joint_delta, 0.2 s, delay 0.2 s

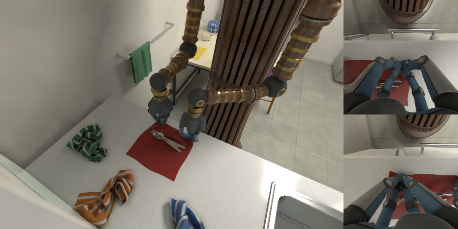R joints -49 -9 35 110 6 -102 -37, 473 -180 933, 0 1 -100, 60 80 1, 0, tips 0 -10 183, 10 -1 183, 0 8 183, -9 0 183. L joints -73 -3 39 104 2 -102 -2, 450 7 927, 0 0 -100, -80 60 0, 3, tips 0 13 174, 9 1 172, 1 -10 172, -10 3 172. Torso joints 637. Camera 936 250 1701, -53 -40 -75, -61 79 0

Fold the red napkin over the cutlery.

R502500500510499491498500t500534478i455501466m500454468r547501466 L503504499513497484498497t500486491i480499486m499521486r521497485
